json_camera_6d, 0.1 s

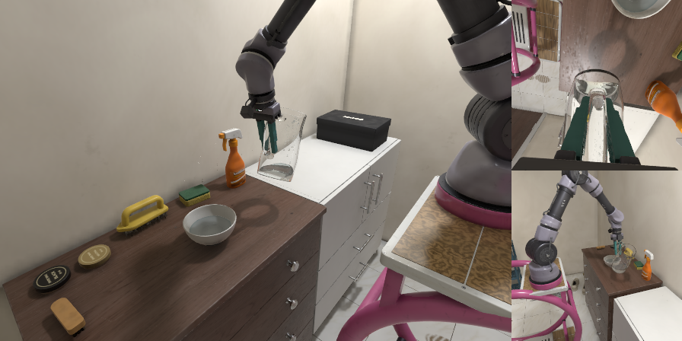R 41 -67 836, 15 80 58, -81 -24 54, 21. Camera 1367, -4 -89 -45
{"arm": {"position": [0.041, -0.067, 0.836], "rotation": [-0.567, 0.553, -0.610, -0.809, -0.235, 0.539], "gripper": 0.021}}

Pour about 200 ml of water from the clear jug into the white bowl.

{"arm": {"position": [0.068, -0.079, 0.886], "rotation": [-0.590, 0.631, -0.503, -0.772, -0.258, 0.581], "gripper": 0.000}}
